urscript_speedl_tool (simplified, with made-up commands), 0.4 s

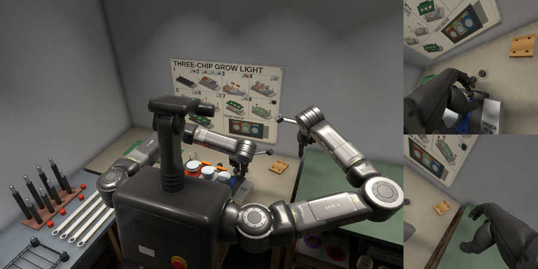R 348 663 883, 0 100 0, 42 0 91, 66, tips 15 6 124, 24 87 126, 6 87 126, -10 40 66, -21 39 60. L 118 824 949, -4 100 1, 10 1 -100, 29, tips 15 -25 124, 24 -69 125, 7 -68 125, -10 -40 63, -21 -39 57. Base. Camera 896, -4 54 84, 100 7 0

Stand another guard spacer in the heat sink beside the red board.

right: speedl(in_tool([0.000, 0.000, 0.000, 0.00, 0.00, 0.00]), a=5)
right: rq_move(80)
right: set_thumb([0.000, 0.000, 0.000])
right: set_index([0.000, 0.000, 0.000])
right: set_middle([0.000, 0.000, 0.000])
right: set_ring([0.000, 0.000, 0.000])
right: set_little([0.000, 0.000, 0.000])
left: speedl(in_tool([-0.010, -0.004, -0.046, 0.00, 0.00, 0.00]), a=5)
left: rq_move(172)
left: set_thumb([0.000, 0.005, 0.000])
left: set_index([0.000, -0.005, 0.000])
left: set_middle([0.000, -0.005, 0.000])
left: set_ring([0.000, 0.000, 0.006])
left: set_little([-0.001, -0.002, 0.004])
set_base([0.000, 0.000, 0.000])
